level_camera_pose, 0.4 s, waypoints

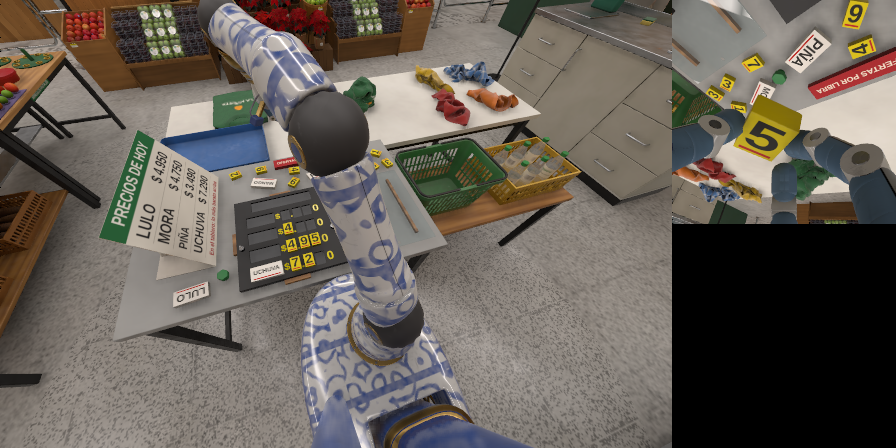R -119 359 579, 30 90 31, -66 -4 75, 28, tips 0 -37 146, 6 5 146, -19 11 147. Base. Camera 670, 0 84 55, 100 0 0
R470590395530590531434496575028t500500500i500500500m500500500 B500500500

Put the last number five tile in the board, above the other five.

R470590394530590531434496575014t500506499i497493497 B501462500
